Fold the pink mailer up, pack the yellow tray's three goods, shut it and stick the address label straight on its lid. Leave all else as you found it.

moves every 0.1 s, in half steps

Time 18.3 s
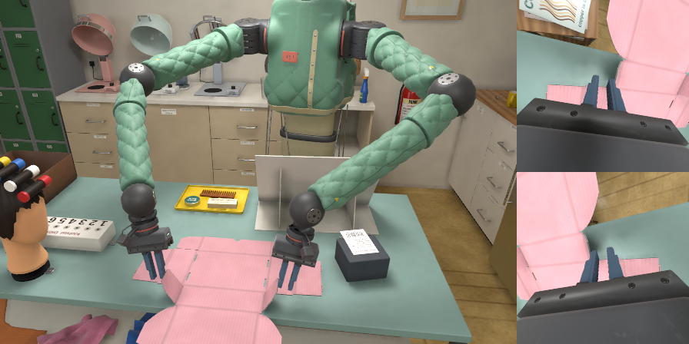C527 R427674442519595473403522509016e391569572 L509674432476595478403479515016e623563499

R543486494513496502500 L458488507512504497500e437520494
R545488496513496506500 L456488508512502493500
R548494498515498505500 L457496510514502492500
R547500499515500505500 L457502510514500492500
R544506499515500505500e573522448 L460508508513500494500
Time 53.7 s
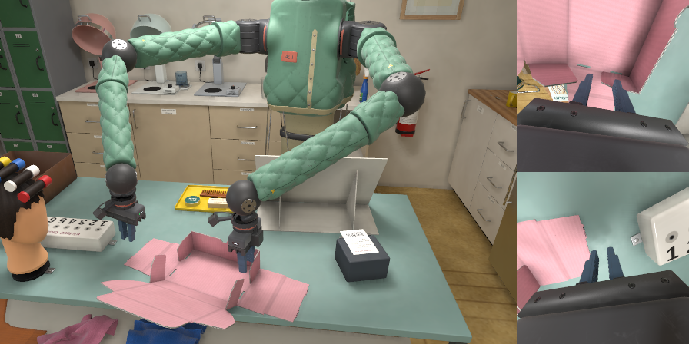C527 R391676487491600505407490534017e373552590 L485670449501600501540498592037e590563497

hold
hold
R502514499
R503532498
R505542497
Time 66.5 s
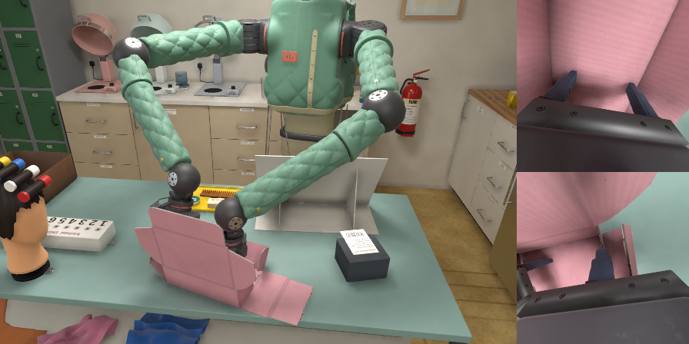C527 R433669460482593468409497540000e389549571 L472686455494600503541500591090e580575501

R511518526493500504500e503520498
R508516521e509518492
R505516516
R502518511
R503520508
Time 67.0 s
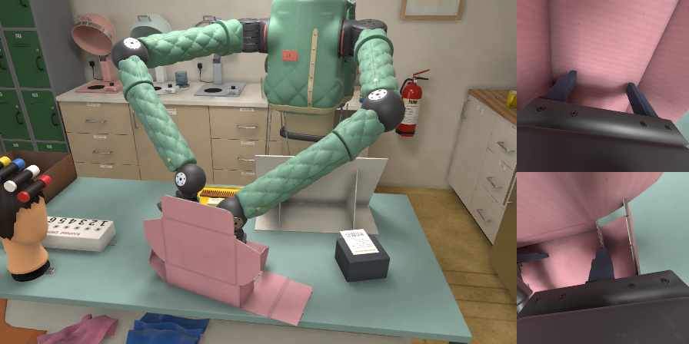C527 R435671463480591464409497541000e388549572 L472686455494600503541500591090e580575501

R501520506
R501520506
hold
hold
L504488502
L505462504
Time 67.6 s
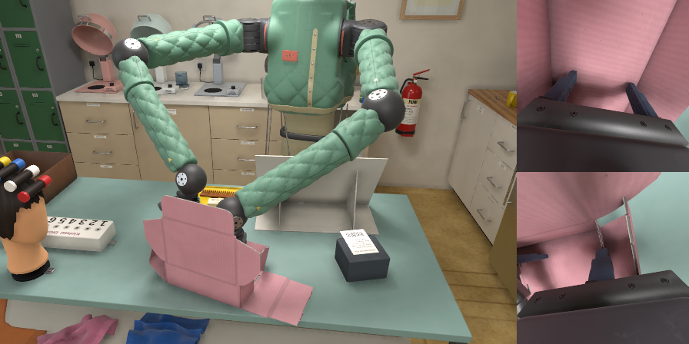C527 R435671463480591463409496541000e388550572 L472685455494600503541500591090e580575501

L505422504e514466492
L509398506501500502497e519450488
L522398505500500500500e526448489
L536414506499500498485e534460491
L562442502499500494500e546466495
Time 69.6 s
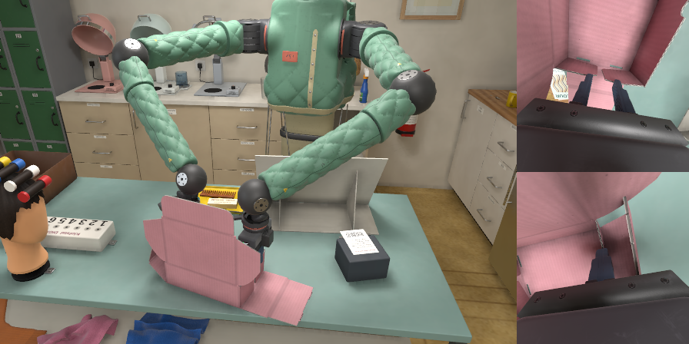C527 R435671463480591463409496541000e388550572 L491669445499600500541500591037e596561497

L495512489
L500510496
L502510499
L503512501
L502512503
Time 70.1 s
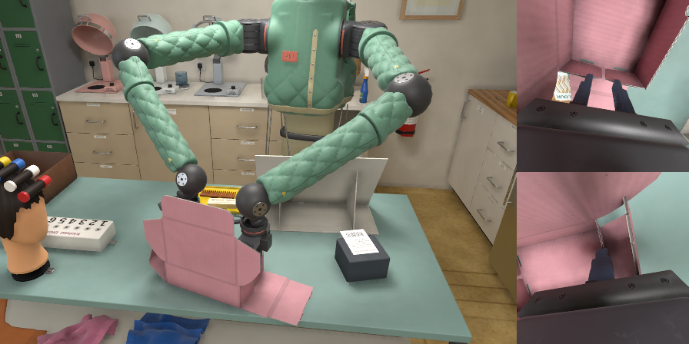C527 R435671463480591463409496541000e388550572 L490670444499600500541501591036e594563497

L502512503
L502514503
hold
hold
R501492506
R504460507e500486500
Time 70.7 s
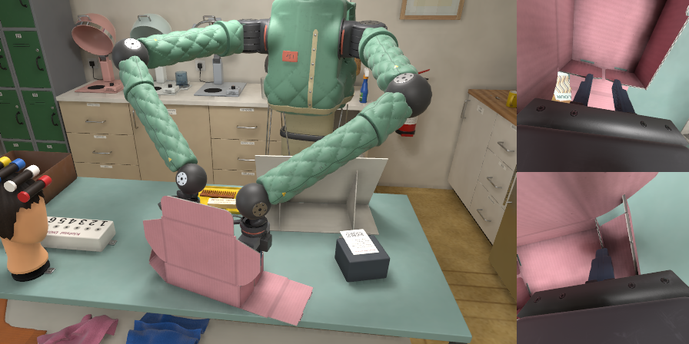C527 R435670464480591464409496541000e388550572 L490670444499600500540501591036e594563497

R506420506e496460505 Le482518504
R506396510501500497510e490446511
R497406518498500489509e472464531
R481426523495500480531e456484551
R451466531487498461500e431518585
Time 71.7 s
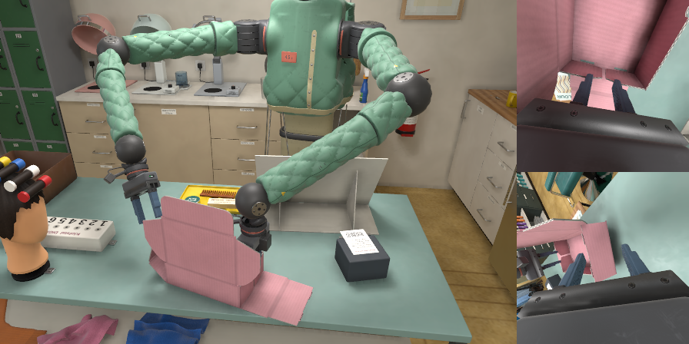C527 R414651476533578447424555534066e360552613 L490670444499600499540501591036e595563497

R479526511488500470500
R501544502493500485500e509568499
R517552494e518548472
R527554490e522542463
R525546494e519538467
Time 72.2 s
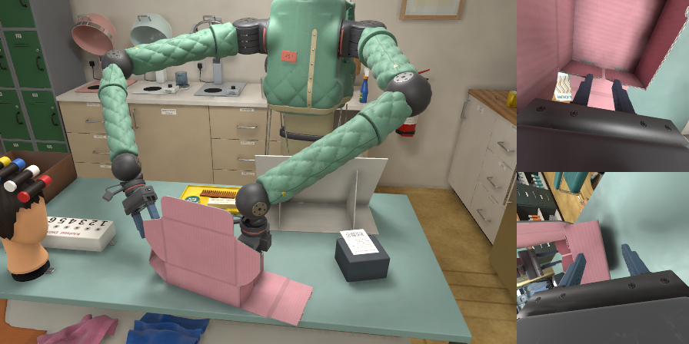C527 R415664476541572444430564531066e360565616 L490670444499600499541501591036e595563497

R513522499
hold
R502496503500500500500
hold
hold
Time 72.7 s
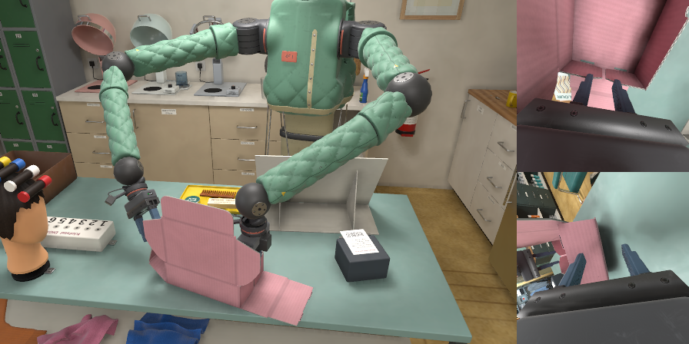C527 R416666476541572444430564531066e361567615 L490670444499600499541501591036e595563497

R519498493
R534500486500500500504
R547500481498502504500
R551500480497504507500
R561500477495506508500e533464428
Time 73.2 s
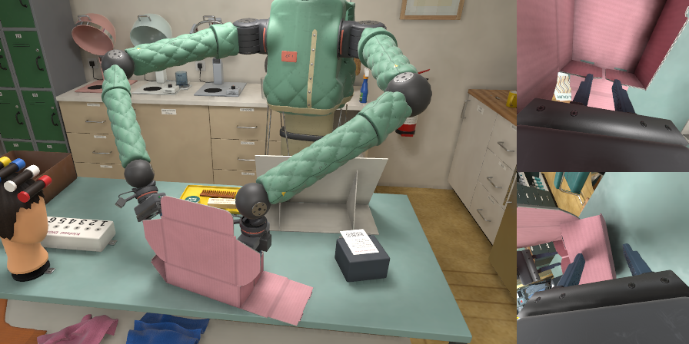C527 R424666472539572442429563531070e364564608 L490670444499600499541501591036e595563497

R558506480496506509500e535476431
R552508485498504513500e531504448
R545514489501506516490
R542512488505506530500
R543508485510504546484
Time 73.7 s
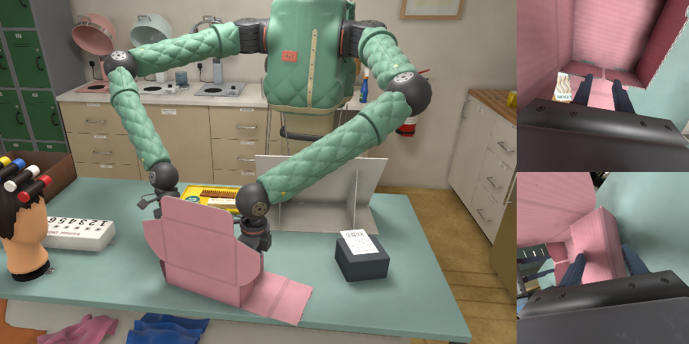C527 R437669466522578441420549535055e370563597 L490670444499600499541501591036e594563497

R535508488512502549500e553502422
R524514492511502545493e553492425
R504522502512502535500e545492439
R496526505512500530495 L503514505502500499506
R492528505511500526500 L503510505
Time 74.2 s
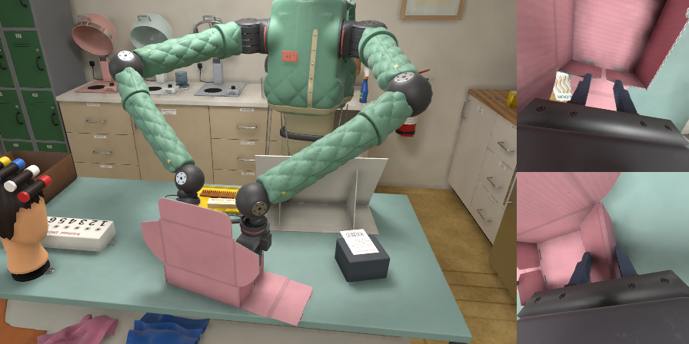C527 R439674465493586449409516539042e380561583 L490670444499600500541501591041e594563497

R496530505510500520494 L505510504
R498526504508500516500 L505506504
R496524505508500516492 L505502504
R494520506507500515500 L505502504
R495514508506500513489e529506470
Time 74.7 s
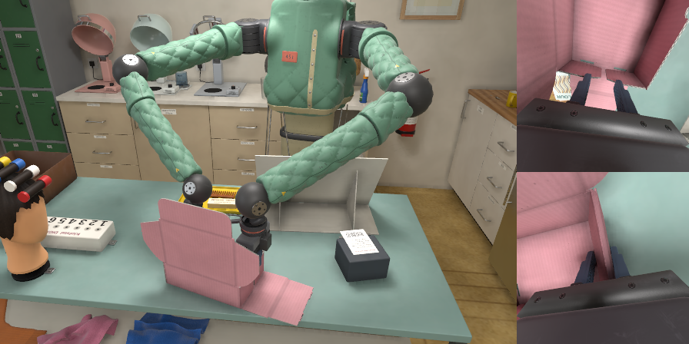C527 R437681466480587455408500540021e385563577 L490670444499600500541500591042e595562497

R493508507504500510500
R496506505503500505490
R494506506
R503494501500500500500 L502502499
hold
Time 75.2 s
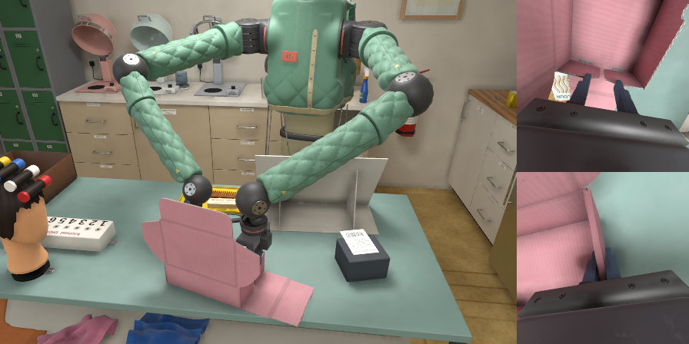C527 R437682466479587455408499540011e386562576 L490669444499600500541500591042e595562497

R503496501499500503497
hold
hold
R504496502
hold
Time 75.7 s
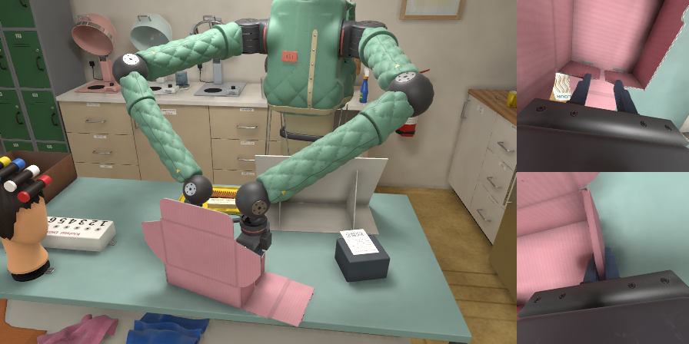C527 R437681466479587455408498540009e386562576 L490669444499600500541500591042e595562497

R502498503501500502496
R502498503501500502509
R501498502 L504492502500498500500
R501498497500502500500 L509476499500494500500
R501498494499502498500 L522462494498480501497
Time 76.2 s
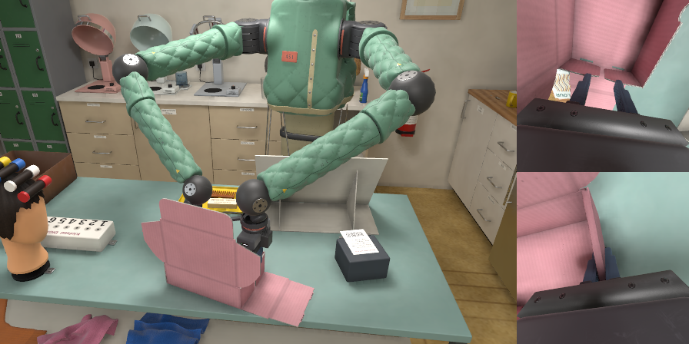C527 R436682466479587455409499540009e386562576 L491666443499600500537500593042e596561497

R502500496 L551466480497450499500e518490498
R503502501 L576482467496424498500e522496498
R503502501 L589502457495412496497e522508501
R503504501 L587522458495410496500e513522502
L584532457495410496497e507530503
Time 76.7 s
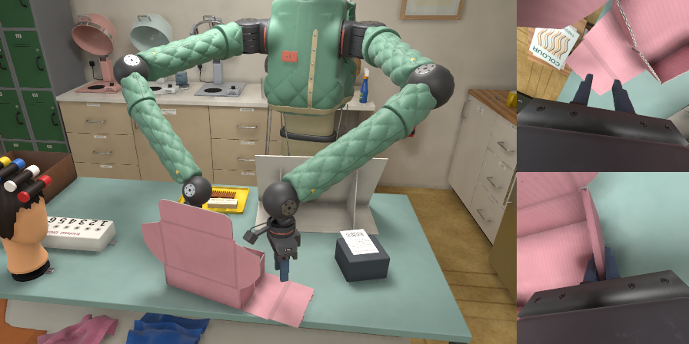C527 R437682465479587455409499541009e386563576 L510666434503600496468504595033e607557497

L582536458495412496500e505534504
L584538457495410496497e503536505
L577534462495416496500e492536503
L563524468495432496497
L544516480496454498500
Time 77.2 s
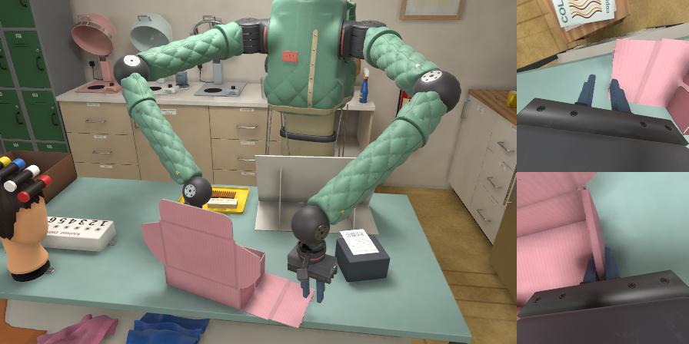C527 R437683465479587455409499541009e386563576 L529675424509600497414509551027e612561498

L522506494497478499497
L509500499497492499500
L501496502499500498497
hold
L499496503500500500497
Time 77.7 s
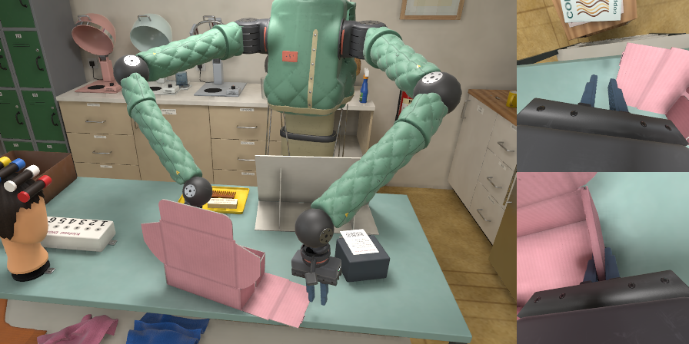C527 R437683465479587455409499541009e386563576 L531676423510599497411510545018e613562498

hold
L501496502500500500497
hold
R502504503
R502506503
R502510503
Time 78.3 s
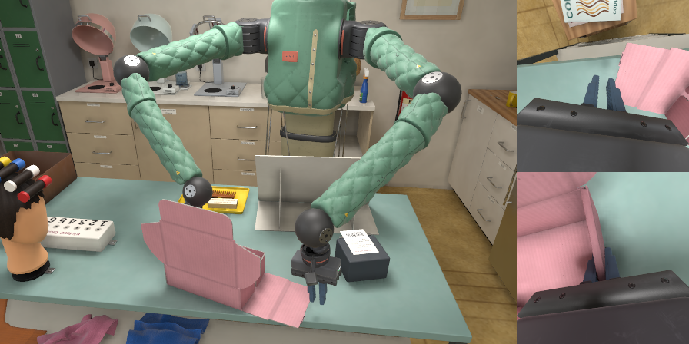C527 R437683465479587455409499541009e386563576 L530676423510599497411510545015e613562498

R501512502
R501514502
R499516503 L501498502
R499520503
R499522503
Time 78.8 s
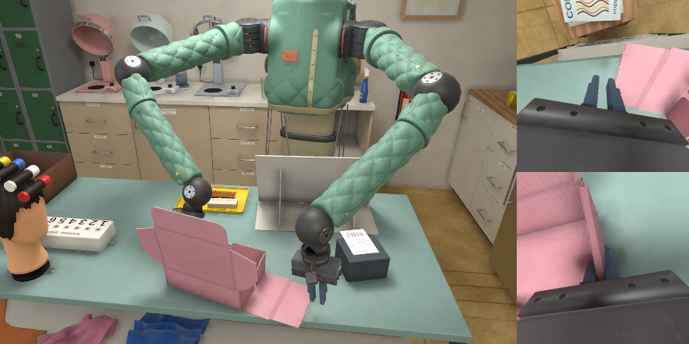C527 R437683465480587456409500540009e387564576 L531676423510599497411510545015e612562498

R499524503
R498528501
R498530501e519526486
R498530501
R497532499
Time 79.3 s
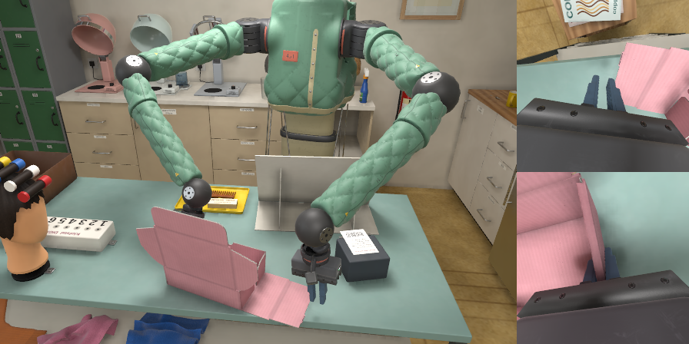C527 R437684466481588457409500541009e387564575 L531676423510599497411510545015e612563498

R497532499
R497532499
R497530499
R497522499
R497518499
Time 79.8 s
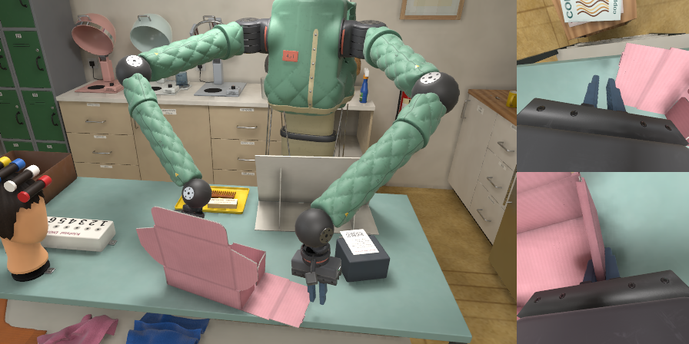C527 R437685466481589458409499541009e387564575 L531676423510599497411510545015e612563498

R497516499
hold
hold
hold
hold
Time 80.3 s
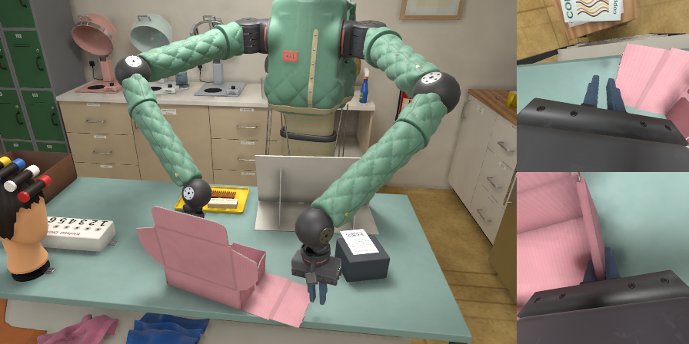C527 R437684466481589458409499541009e387564575 L531676423510599497411510545015e612562498

hold
hold
hold
hold
hold
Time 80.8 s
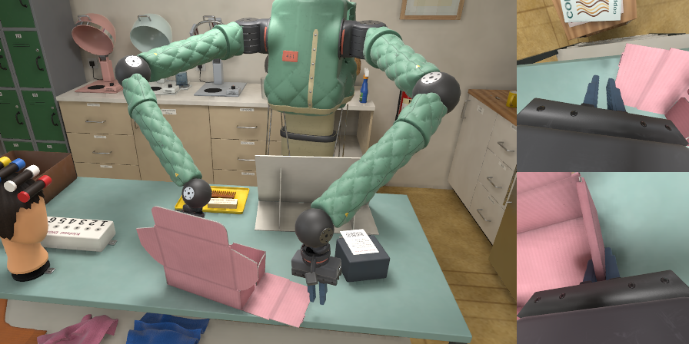C527 R437684466481589458409499541009e387564575 L531676423510599497411510545015e612562498

hold
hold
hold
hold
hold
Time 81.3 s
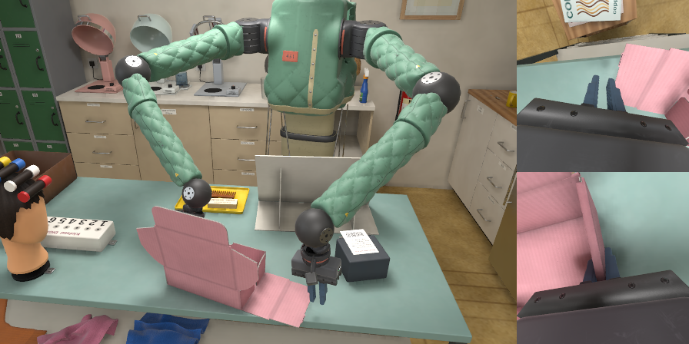C527 R437684466481589458409499541009e387564575 L531676423510599497411510545015e612562498

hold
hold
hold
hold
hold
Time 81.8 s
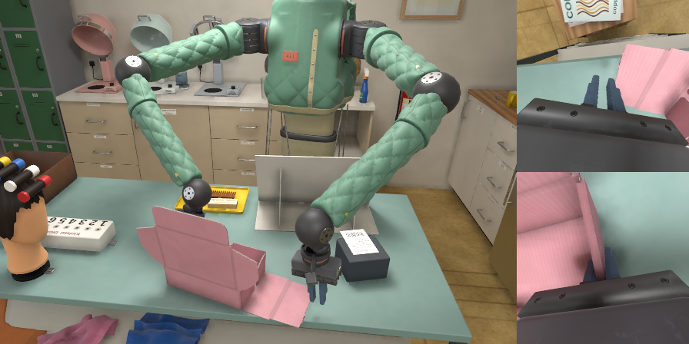C527 R437684466481589458409499541009e387564575 L531676423510599497411510545015e612562498

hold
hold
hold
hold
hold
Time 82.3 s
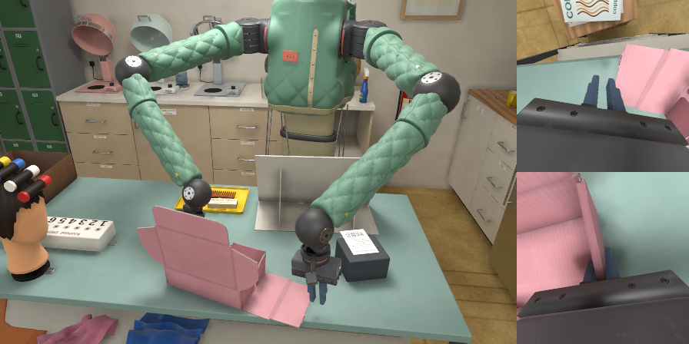C527 R437684466481588458409499541009e387564575 L531676423510599497411510545015e612562498

L499484503501512502503
L495468503501528502507
L488452507501544502500
L476446515504560502507e489482497
L455454523506578501500e475492497
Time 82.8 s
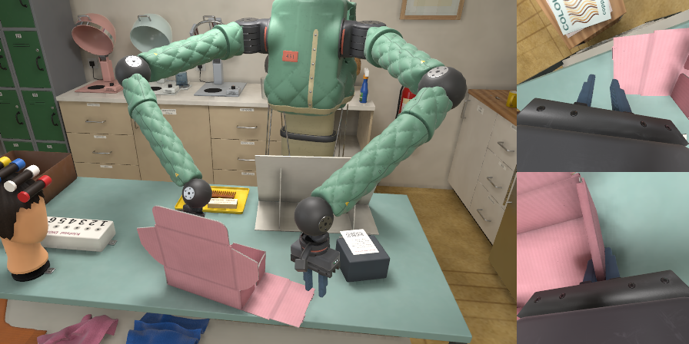C527 R437684465481588458409499541009e387564575 L528668424507600496429508570028e615558498

L433466532507592503507e460504496
L417482544507598503500e448514497
L407482548507602503507e440514497
L402486551507602503500e433520499
L406488549507594503500e433520502
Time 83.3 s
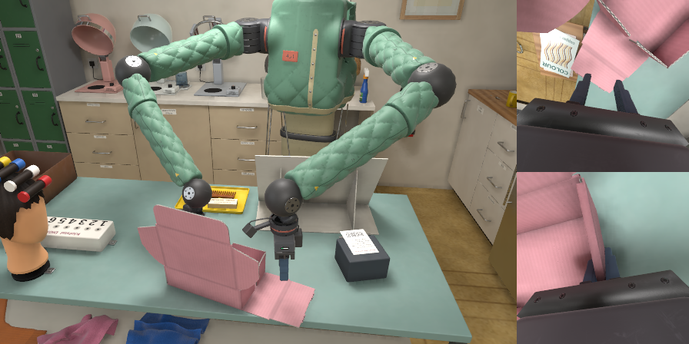C527 R437684465481588457409499541009e387564575 L509662433502600497500503600042e606557497

L412500545504566502500e426528501
L423514538502536503500e427532503
L452528525501512502500
L480530510
L499522503
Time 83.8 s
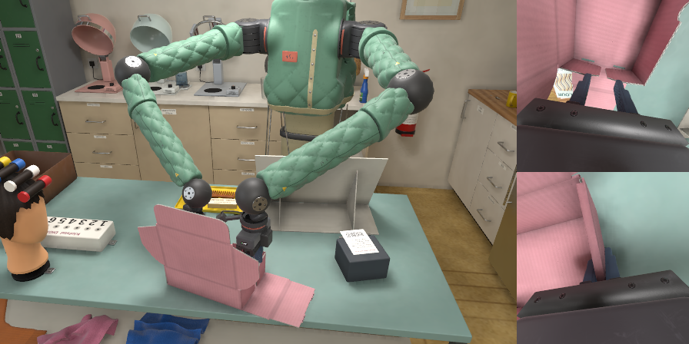C527 R437684465481588457409500541009e387564575 L490667442500600500540500591042e595561497

L502512503
L503506501
L503506501
hold
L501502502
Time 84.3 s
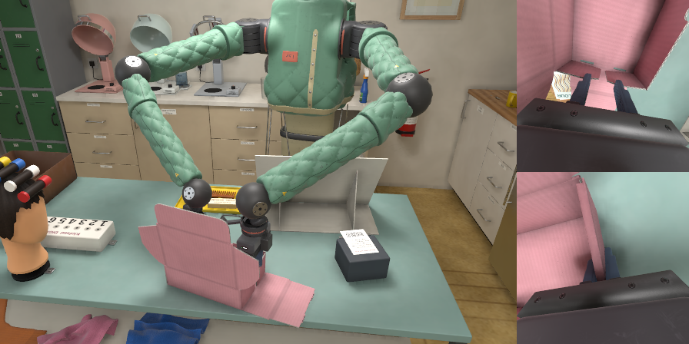C527 R437684465481588457409499541009e387564575 L490669443500600500540500592042e594563497

hold
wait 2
R497508499493500504490 L501502502
R500502500493500504511 L498502501
R500494500
R500488500e509506492 L501502502
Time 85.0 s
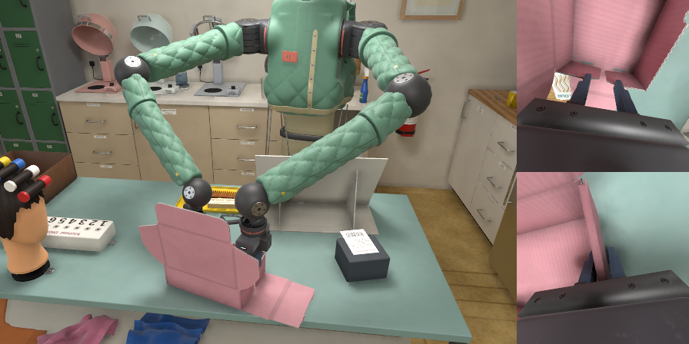C527 R437684465480588457409499541020e387564575 L490669442500600500540500592042e594563497

R500490500e509502492 L504504502
hold
hold
hold
hold
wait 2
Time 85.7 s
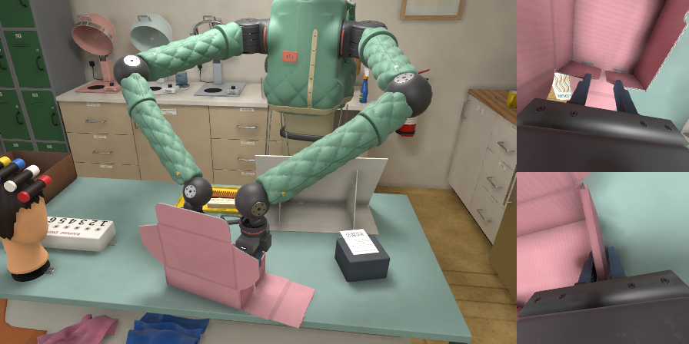C527 R437683465479587455409499541020e386563575 L490669442500600499540501592042e594563497

hold
R502496503
hold
R501498502
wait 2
L504506502
L504508502
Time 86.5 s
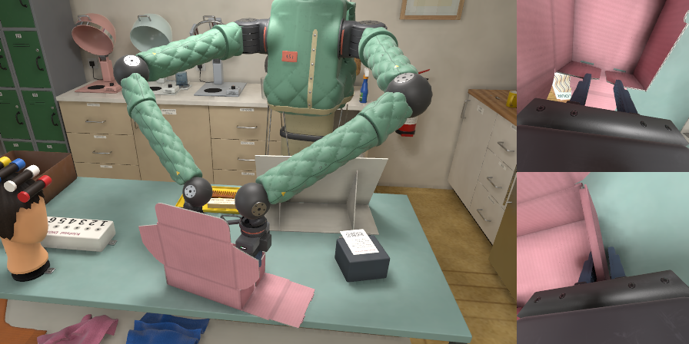C527 R437683465479587455409499541020e386563576 L490669442500600499540501592042e594563497

L504510502
L504512502
hold
L504514502
L504516502
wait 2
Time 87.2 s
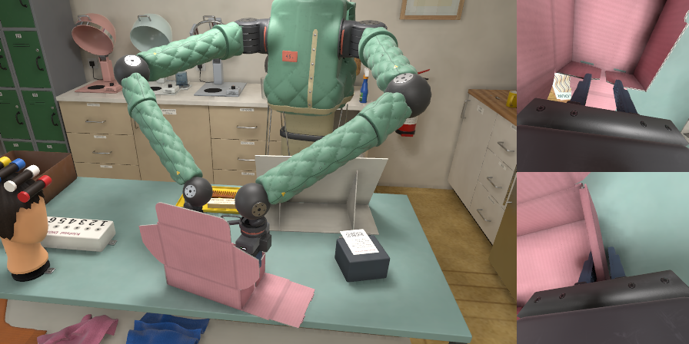C527 R437683465479587455409499541020e387563575 L490670442500600499540501592041e594563497

hold
hold
L515494498500488500500
L531476490499470498493e504494500
L564474474496438498500e521488496
R502494503500500500492 L591482460493408497484e531492497
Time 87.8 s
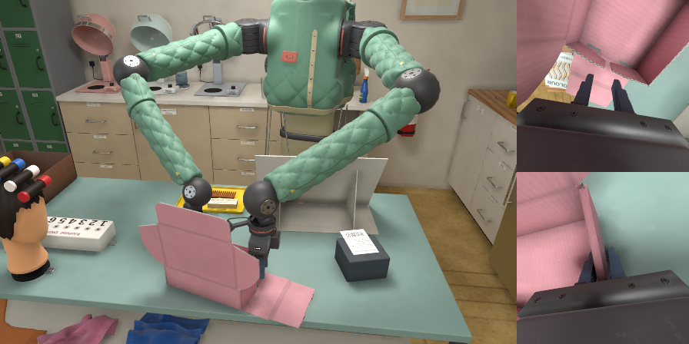C527 R437683465479587455409499541020e386563575 L498667438502600498510502600026e599560497

R505496504 L607504453493392497500e531508500
R504496502498500501487 L605518449493390497493e517524501
R504498502 L604534447493390497500e512536504
R501498502500500500495 L596536450492394495497e503540505
R501498502500500500495 L578526459493414497500e495534503
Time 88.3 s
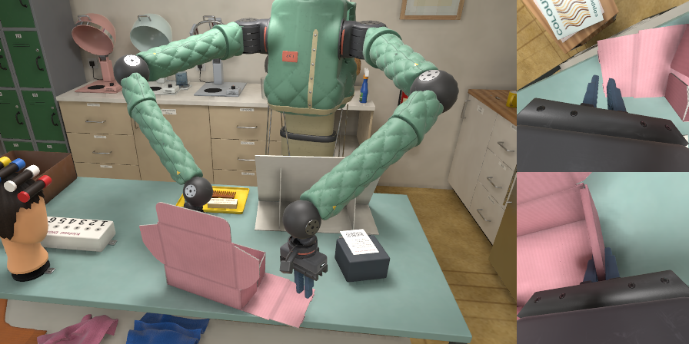C527 R437683465480587455409500541009e386563576 L524674424508600496423509563016e610561497

L559520473496436498500e484534501
R499502503 L532508487497466499500
R499506503
R499510503 L501496502499500498500
R499514503
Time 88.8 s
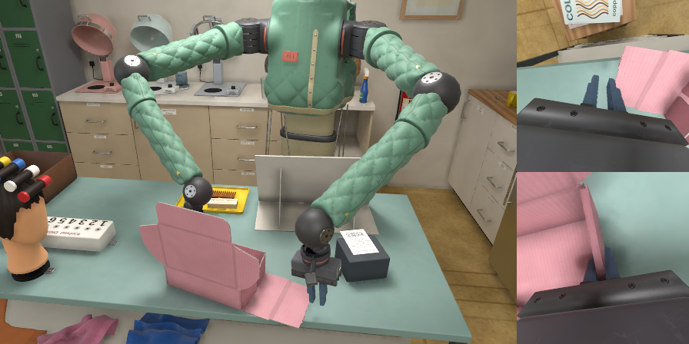C527 R437683465480587455409500541009e386563576 L530676422510599496412510546016e612562498

R501516502
hold
R501516502
hold
R499516503498500501509
R499518503
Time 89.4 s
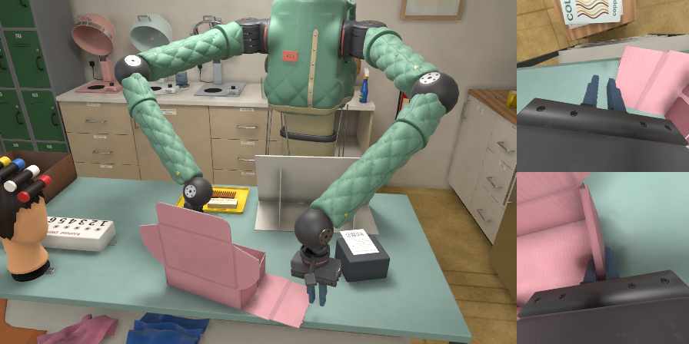C527 R437683465479587455409499541009e387563575 L530676422510599497412510546016e611563498

R499522503
R501522502
R501520502
R499524503
R498526501
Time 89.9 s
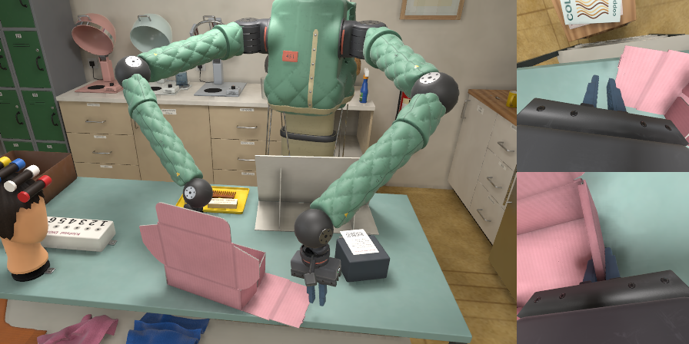C527 R437684465480588456409499541010e387564575 L530676422510599496412511546016e611563498

R498528501
R498530501495500503500
R498532501
hold
R497532499
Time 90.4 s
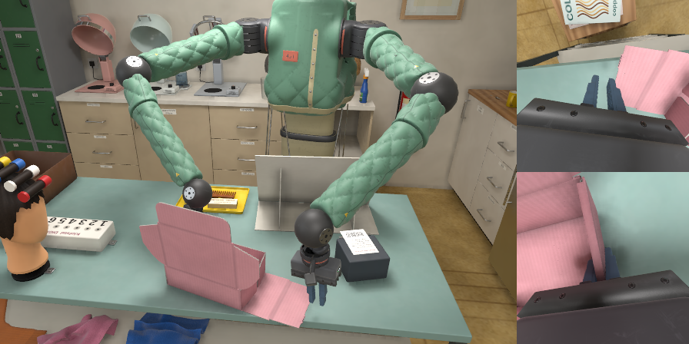C527 R437684466480588457409499541009e387564575 L530676422510599496412511546016e611563498

hold
R497524499
R497518499e514520489
R497516499
hold
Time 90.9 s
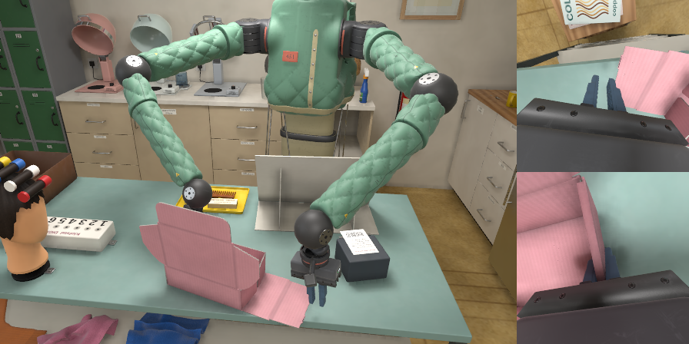C527 R437685466480588458409499541009e387564575 L530676421510599497412510546016e611563498

hold
L500512504
L500530504
L499542506
L498538504
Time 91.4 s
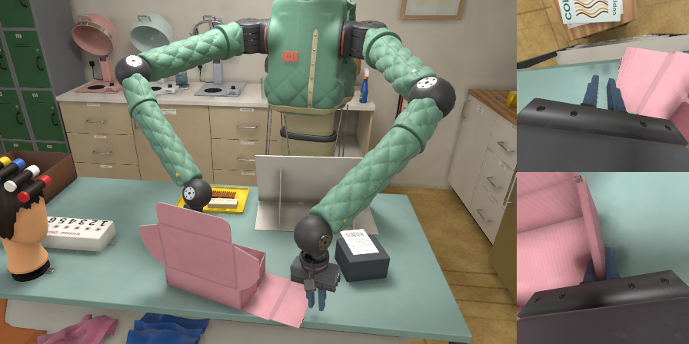C527 R437685466480588457409499541009e387563575 L530681422510599497412510546016e610567498

L499528503
L499516503e469524503
L499508503
L499504503
L498504504
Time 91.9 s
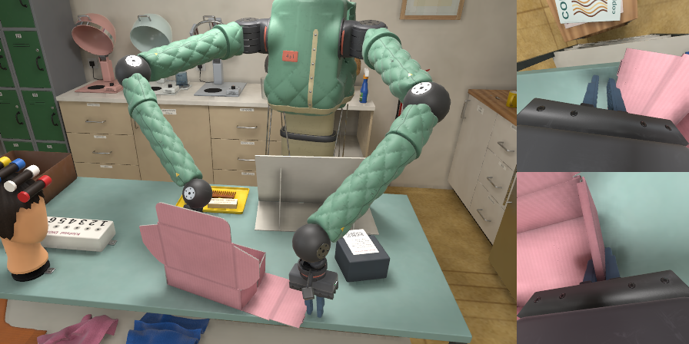C527 R437684466480588457409499541009e387563575 L529687422510599497412511546016e608569498

L493500504
L491500505
L491500505498500501500
L493496504486500508500
L495494503473500514500
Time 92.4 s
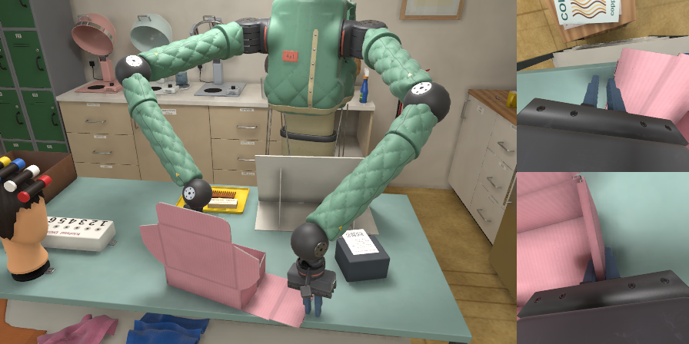C527 R437684466480588457409499541009e387563574 L528686423508599492411511545016e609569498

L498492504468500520500e540488501
L499490506469498522500
L498492508478490521500
L498494508488484519500
L495486508499490517500
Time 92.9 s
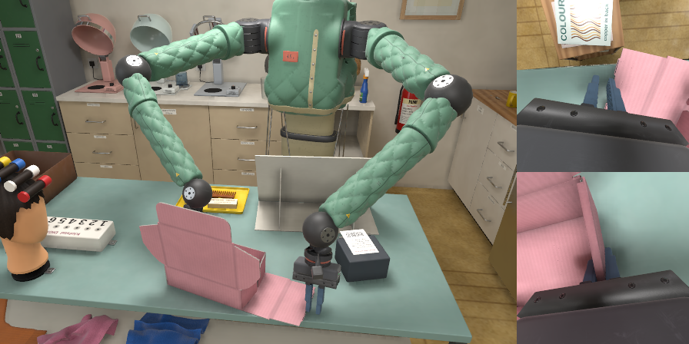C527 R437684465480588457408499540009e387563575 L528685423493595470407505537016e622565499

L493476507503498517500
L488468507508504516500
L485466509509506515500
L479468511510510520500
L475470513511512526508e513526506
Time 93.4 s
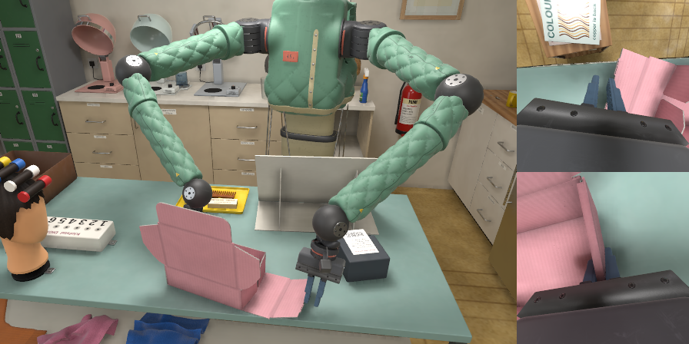C527 R437684465481588457408499540009e387563575 L526679424479595476409490539015e630565501

L470468516516506533500e518534510
L465462519520500540524e523548514
L458464524521498548500e529568520
L455466523520498551516e527580525
L453470522515498547500e514580522
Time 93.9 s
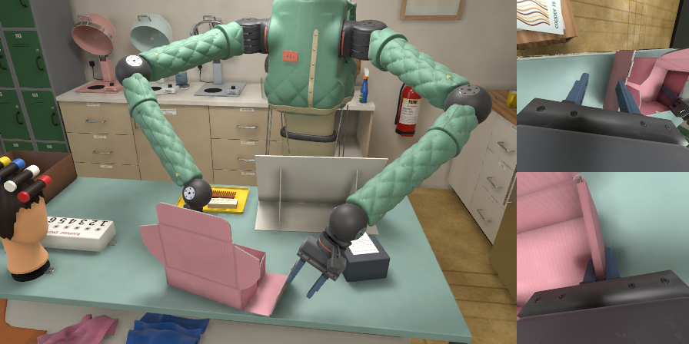C527 R437684465481588457408499540009e387563575 L518671428449586490418456537050e640575505

L451474523512498538511
L448480525506496529500
L446488526501494521504
L444494528495494510500
L444498528492494503500e458498486
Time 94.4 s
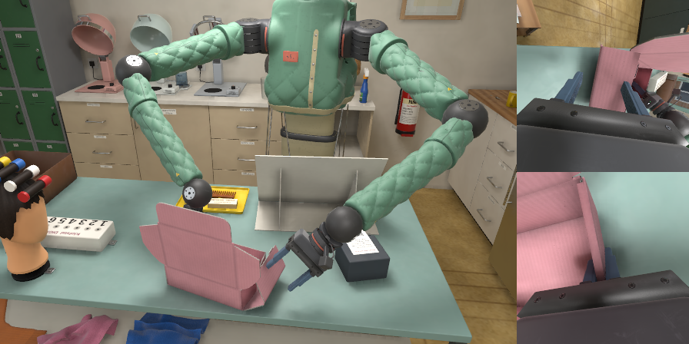C527 R437684465481588457408499540009e387564575 L505666434429569491432434530070e641584508

L442500529492494498500e451488481
L443504526491496496500e449486482
L449510524489496493500e440472476
L454510524485494488490e430450470
L462506521483496476500e416430467
